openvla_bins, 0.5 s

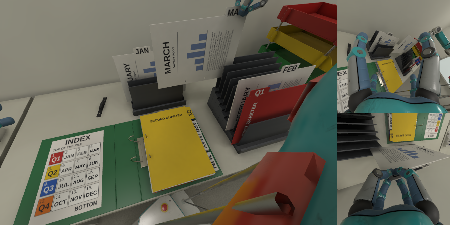R 217 -300 386, -41 68 61, -80 -59 13, 1, tips 0 -6 122, 7 0 123, 0 8 122, -7 0 123. L -310 -35 204, 52 -55 66, 9 -73 -68, 126, tips 0 73 123, 73 0 123, 0 -73 123, -73 0 123. Base. Head -40 52. Camera 1214, 0 -62 -79

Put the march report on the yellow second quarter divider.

67 157 108 115 131 148 0 128 128 128 128 128 128 128 128 128 128 128 128 128 128 128 128 128 128 255 128 128 128 128 128 128 128 128 128 128 128 128 128 128 128 128 128
